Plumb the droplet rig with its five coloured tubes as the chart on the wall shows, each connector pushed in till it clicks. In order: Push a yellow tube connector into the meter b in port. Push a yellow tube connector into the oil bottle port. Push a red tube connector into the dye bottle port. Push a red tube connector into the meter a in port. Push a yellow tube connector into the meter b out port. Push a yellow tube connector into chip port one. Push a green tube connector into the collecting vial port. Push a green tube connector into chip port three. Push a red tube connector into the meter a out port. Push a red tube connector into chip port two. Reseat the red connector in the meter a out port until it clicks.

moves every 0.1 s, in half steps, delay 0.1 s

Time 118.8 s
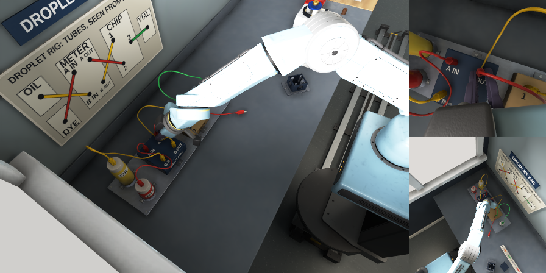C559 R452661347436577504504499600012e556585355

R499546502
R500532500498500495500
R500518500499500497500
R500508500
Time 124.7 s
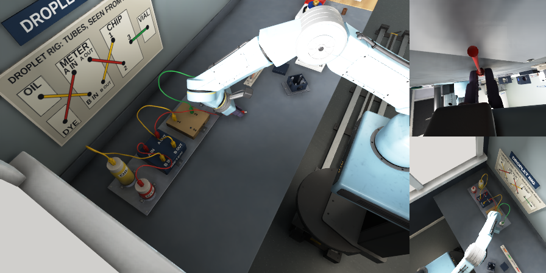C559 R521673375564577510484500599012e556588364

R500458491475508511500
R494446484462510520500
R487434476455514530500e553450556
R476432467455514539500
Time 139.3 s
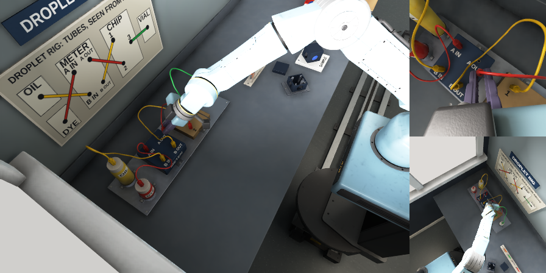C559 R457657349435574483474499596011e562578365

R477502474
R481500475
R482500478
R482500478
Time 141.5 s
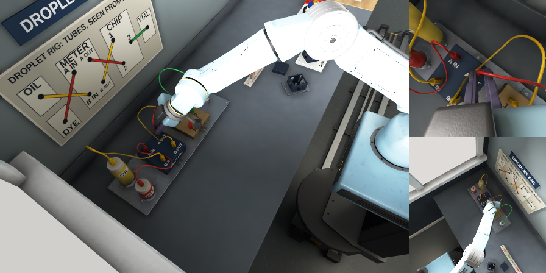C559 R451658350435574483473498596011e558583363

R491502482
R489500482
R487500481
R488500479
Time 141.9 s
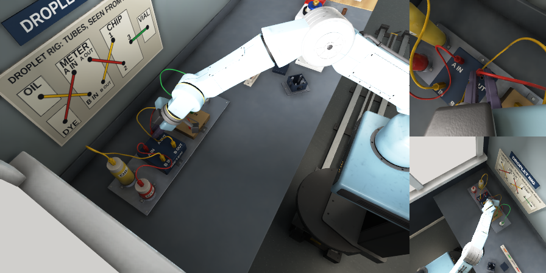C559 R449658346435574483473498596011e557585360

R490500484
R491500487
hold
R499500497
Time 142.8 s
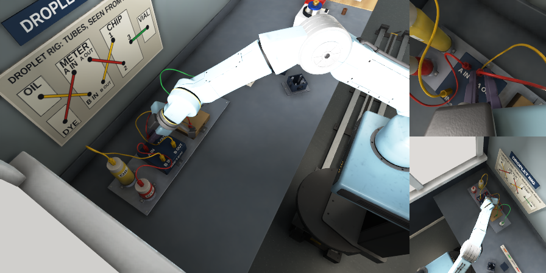C559 R447658343435574483473498596011e555587357

R513496510
R517492517
R518490517
R517488515
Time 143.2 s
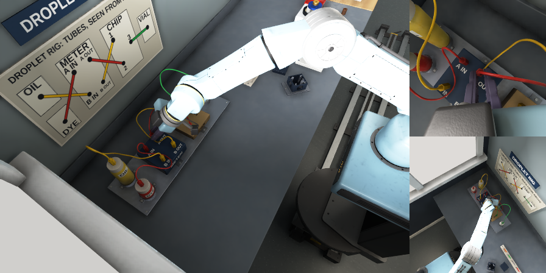C559 R449657345435574483473498596011e556585359

R516488512
R508494506
hold
hold
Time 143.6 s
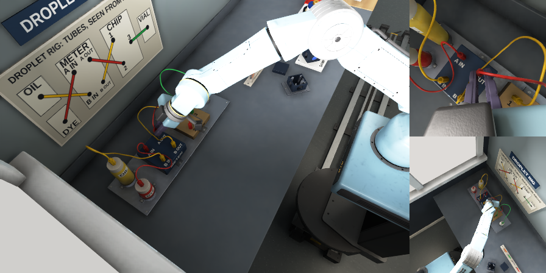C559 R452655347435574483473498596011e559581361

hold
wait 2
R503504499
R506510496
R509512495
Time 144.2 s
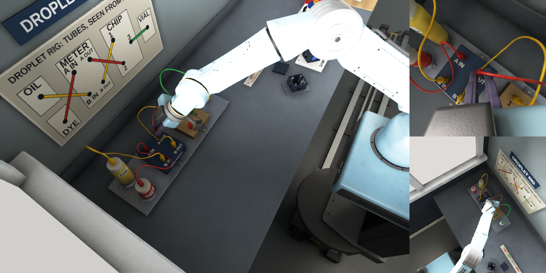C559 R452656347435574483473498596011e559581361

R508512493
R500508487
R494506480
R489502475
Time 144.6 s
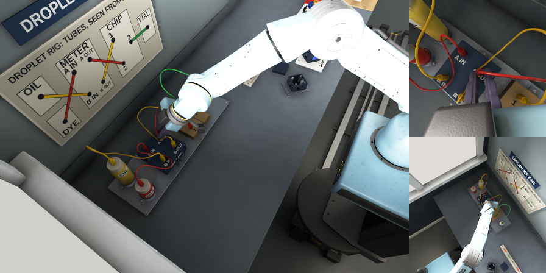C559 R453658346435574483473498596011e559581360

R489500473
R489500473
R490500473
R492498479
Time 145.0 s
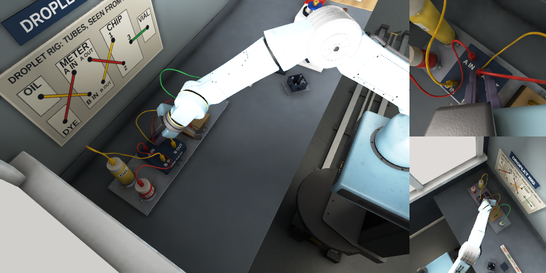C559 R451658340435574483473498596011e557583356

R495500487
R496502494
R499500497
hold
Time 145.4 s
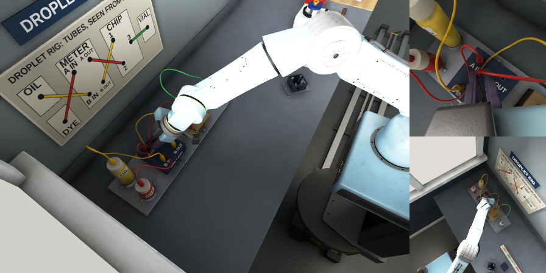C559 R450658337435574483473498596011e556584353

hold
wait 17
R499500502
R501500507
R504500515
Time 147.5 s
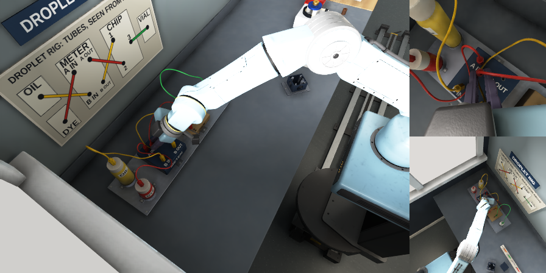C559 R450658337435574483473498596011e556584353

R507498523
R508496530
R507492532
R505488531
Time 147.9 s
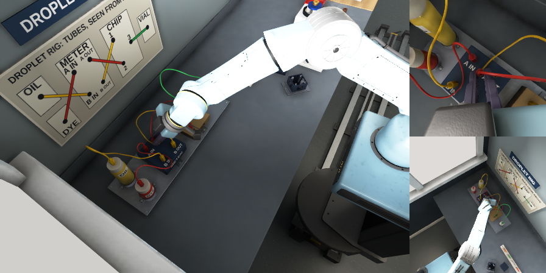C559 R451658341435574483473498596011e557583356

R503488526
R503492521
R501496512
hold
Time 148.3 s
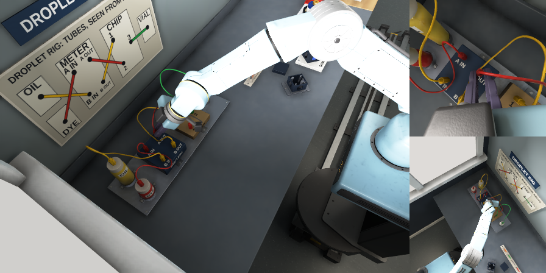C559 R452656347435574483473498596011e559582361

hold
hold
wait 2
R500504500
R500508500
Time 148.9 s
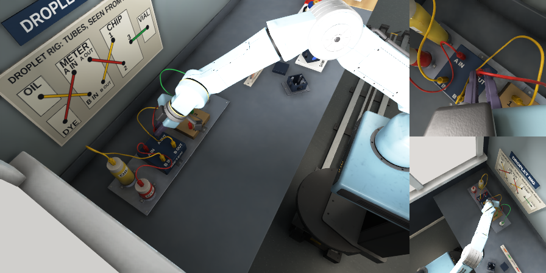C559 R452655347435574483473498596011e559582361

R500514500
R500518500
R500518500
R500516500
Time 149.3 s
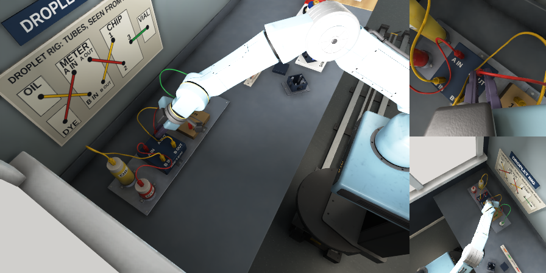C559 R452659347435574483473498596011e558583361

R500516500
R500518500
hold
hold
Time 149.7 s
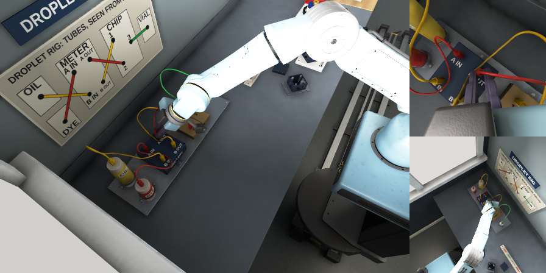C559 R452659347434573483473498596011e558583362

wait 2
R500526500501500494500
R497538501502500492500
R497546501500500491500
R497552501500500491500
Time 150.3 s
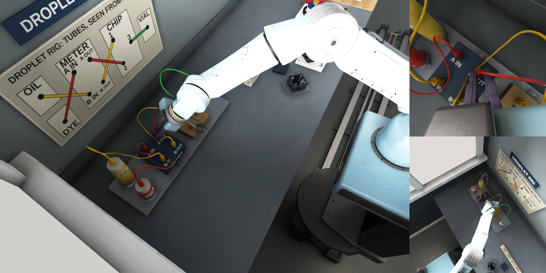C559 R452660347434574484473497596011e557584361

R497554501
R498550499
R499528502499500493500
R500514500498500495500
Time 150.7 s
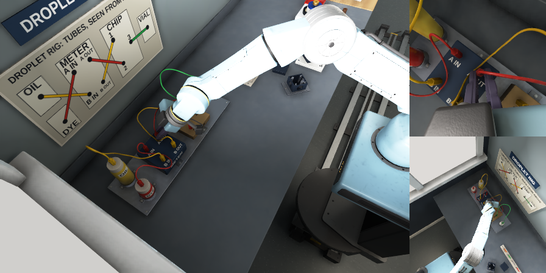C559 R452661347434574484473497596011e557585361

R500504500499500497500
R500496500
R500494500
hold
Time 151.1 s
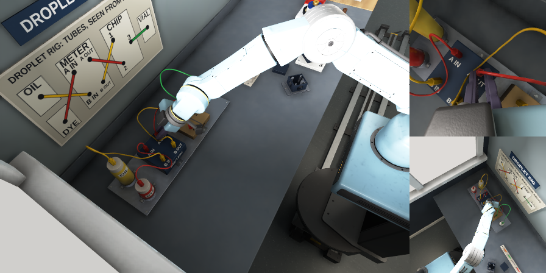C559 R452661347435574483473498596011e557585362

hold
R500494500500500500511
R501496498
hold
R502496496
R506492496
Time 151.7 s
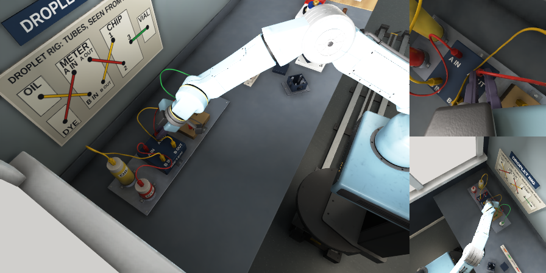C559 R452661347435574483473499596011e557585362

R512484497
R529478505
R545466508499502497500
R563450507500500496500
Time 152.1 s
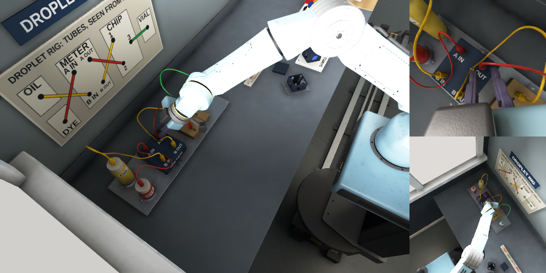C559 R456657347435574483473499596022e560580362

R576442507500498496500
R581438511
R578436512501498498500
R569438519500498500500
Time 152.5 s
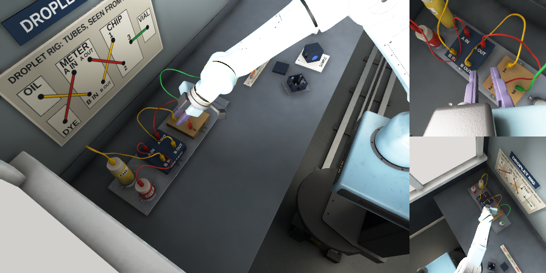C559 R472643349437575483473499596022e573565364

R559442525500498504500
R543460527500500504500
R526476519499502502500
R511492510
